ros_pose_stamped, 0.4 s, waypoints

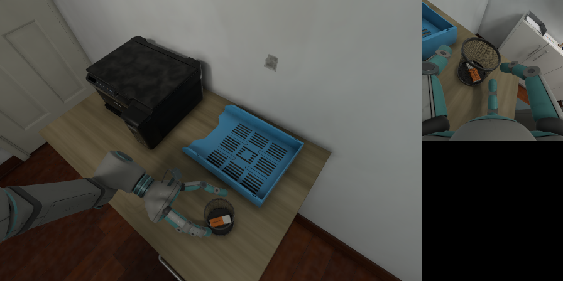R 529 89 71, 16 -91 -39, -99 -17 0, 87, tips 0 -103 178, 25 15 179, -25 15 179. Camera 461 -41 681, 40 39 -83, 62 -78 -7
pose: {position: {x: 0.5291, y: 0.0890, z: 0.0709}, orientation: {x: 0.638, y: -0.536, z: 0.422, w: 0.356}}
gripper: {position: 0.0875}
thumb: {thumb_x: 0.0000, thumb_y: -0.1029, thumb_z: 0.1784}
index: {index_x: 0.0249, index_y: 0.0145, index_z: 0.1792}
middle: {middle_x: -0.0249, middle_y: 0.0145, middle_z: 0.1792}

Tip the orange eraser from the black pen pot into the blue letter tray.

pose: {position: {x: 0.5362, y: 0.0701, z: 0.0601}, orientation: {x: 0.639, y: -0.536, z: 0.423, w: 0.354}}
gripper: {position: 0.0878}
thumb: {thumb_x: 0.0000, thumb_y: -0.1022, thumb_z: 0.1790}
index: {index_x: 0.0257, index_y: 0.0154, index_z: 0.1795}
middle: {middle_x: -0.0257, middle_y: 0.0154, middle_z: 0.1795}
